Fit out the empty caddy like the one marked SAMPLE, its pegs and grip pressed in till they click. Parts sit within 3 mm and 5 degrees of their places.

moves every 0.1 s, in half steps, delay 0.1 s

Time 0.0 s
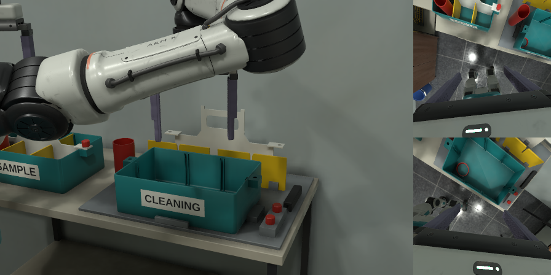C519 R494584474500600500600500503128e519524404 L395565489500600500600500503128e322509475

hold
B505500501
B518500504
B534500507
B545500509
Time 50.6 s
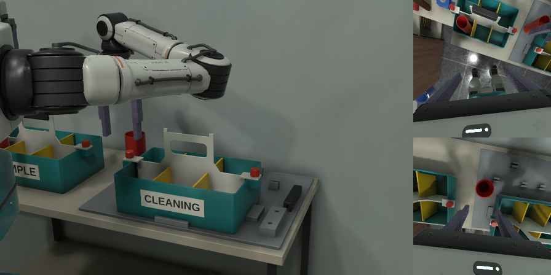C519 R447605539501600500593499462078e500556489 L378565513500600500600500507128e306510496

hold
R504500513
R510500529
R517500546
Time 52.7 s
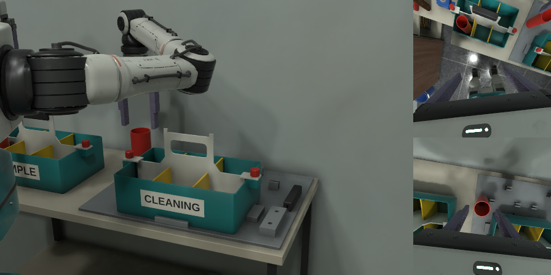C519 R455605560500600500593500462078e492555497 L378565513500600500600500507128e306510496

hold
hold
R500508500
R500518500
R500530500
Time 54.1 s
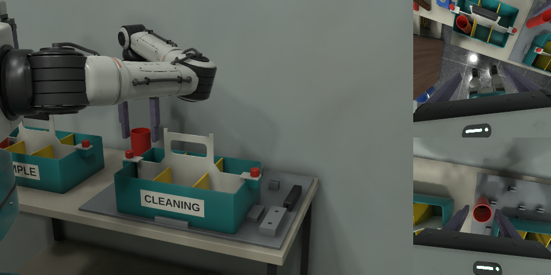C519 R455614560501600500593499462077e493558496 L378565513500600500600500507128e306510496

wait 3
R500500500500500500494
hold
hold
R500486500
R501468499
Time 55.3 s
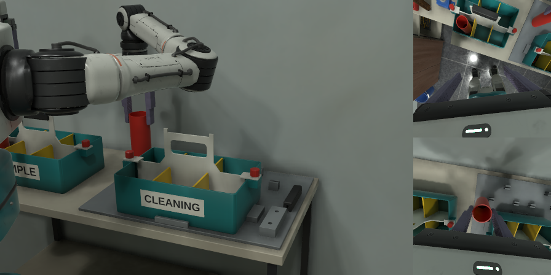C519 R456599558501600501593500462053e493553496 L378565514500600500600500507128e306510496

R510426427e542440457
R512444409e547464447
R514462399e549488440
R516476395e549494432
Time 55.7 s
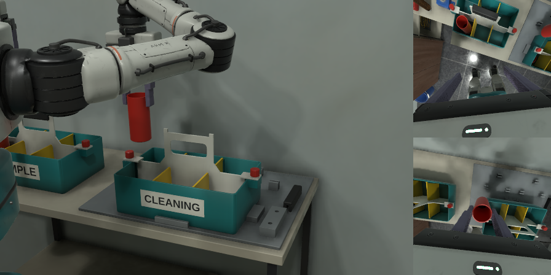C519 R458584540501600501593500462053e502542488 L378565513500600500600500507128e306510497

R516488392e545502430
R516498392e542506424
R514522402
R512548414
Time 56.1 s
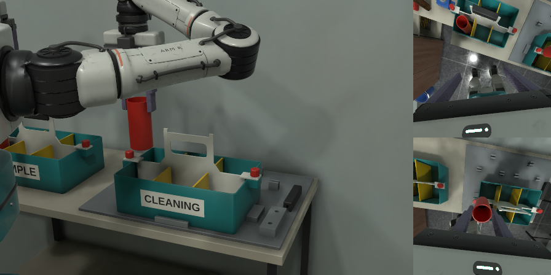C519 R462582517501600501593500462053e512541472 L378565513500600500600500507128e306510496

R508572440
R505584466
R502576485499500501500
R499560496
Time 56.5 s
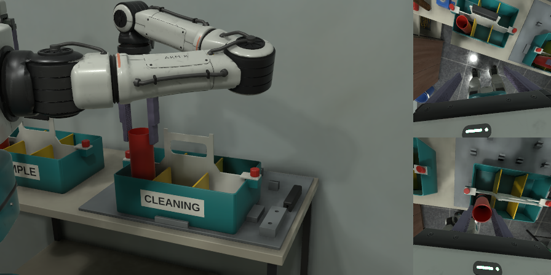C519 R463598506501600500593499462053e518545458 L378565513500600500600500507128e306510496

R500546500
R500532500
R500516500
hold
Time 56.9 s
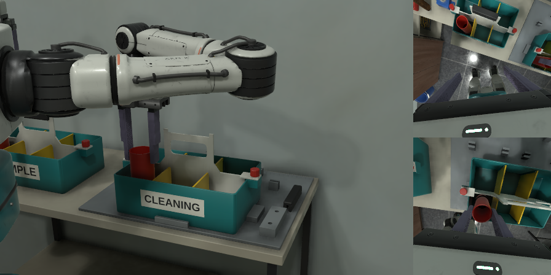C519 R463607506500600500593500462053e518547455 L378565513500600500600500507128e306510496

R500500500
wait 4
R500502500
R499506501
R499510501
R500512500
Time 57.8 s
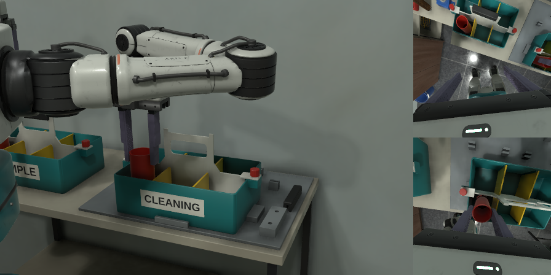C519 R463608506500600500593500462053e518547456 L378565513500600500600500507128e306510496

R500512500
R500510500
R500510500
R500510500
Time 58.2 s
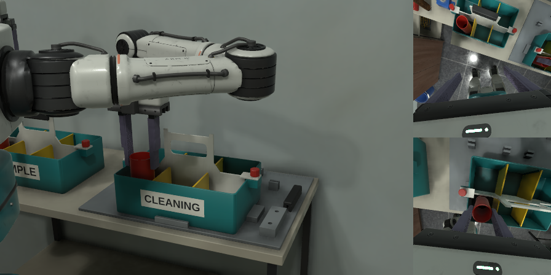C519 R463611506500600500593500462053e518547455 L378565513500600500600500507128e306510496

R500508500
hold
hold
hold
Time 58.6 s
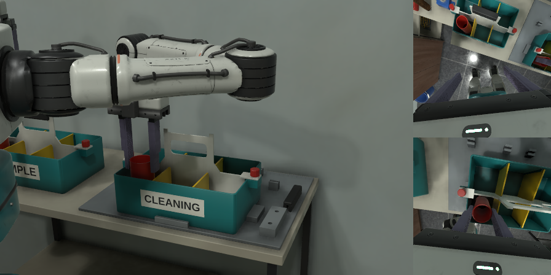C519 R463613506500600500593500462053e518548455 L378565513500600500600500507128e306510496

R500500500500500500513
hold
hold
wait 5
R500488500
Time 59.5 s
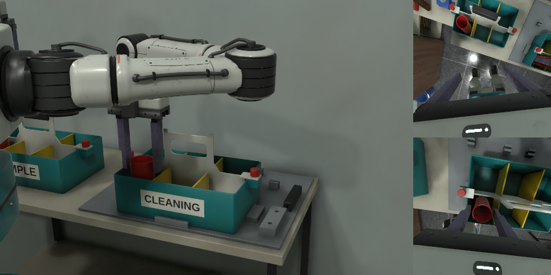C519 R463613506500600500593500462066e518548455 L378565513500600500600500507128e306510496

R500472500
R500448500
R504426502500500500470
R518416511
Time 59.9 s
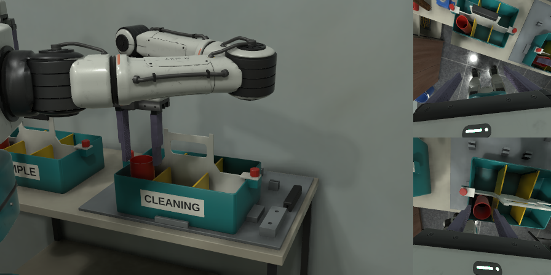C519 R463606506500600500593500462066e518547456 L378565513500600500600500507128e306510496

R536418522
R558438532
R577464538
R591492539
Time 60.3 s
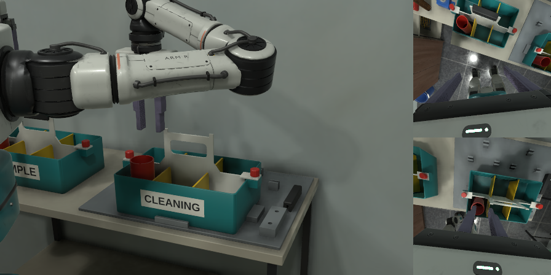C519 R470589510500600500593500463036e518545456 L378565513500600500600500507128e306510496

R596514535
R599524530500502497500
R601528523
R601530514
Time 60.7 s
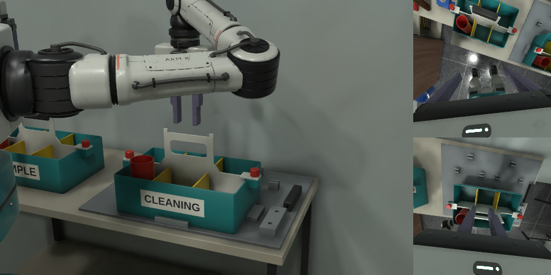C519 R491590518499600500592500462036e519545452 L378565513500600500600500507128e306510496

R603530507501502499500
R603530499
R602528494
R600528486
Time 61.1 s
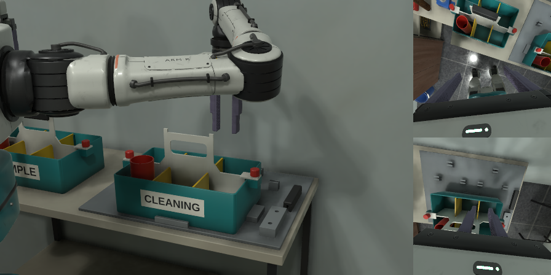C519 R513596520499600500592501461036e520546447 L378565513500600500600500507128e306510496

R599530479
R595538474
R587550471
R574564472
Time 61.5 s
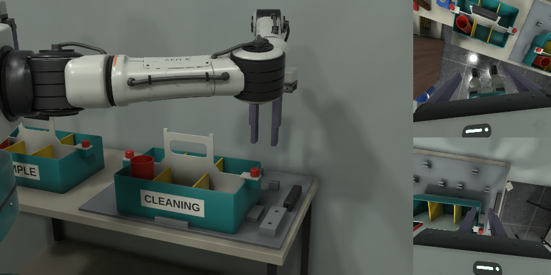C519 R535603515499600500592501461036e520545443 L378565513500600500600500507128e306510496

R560576474
R539582481
R523578490
R510558496
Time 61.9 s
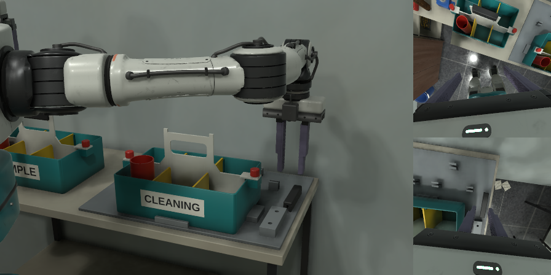C519 R548619510500600500592500461036e520545441 L378565513500600500600500507128e306510496

R501536499
R499516501500502500500
hold
hold
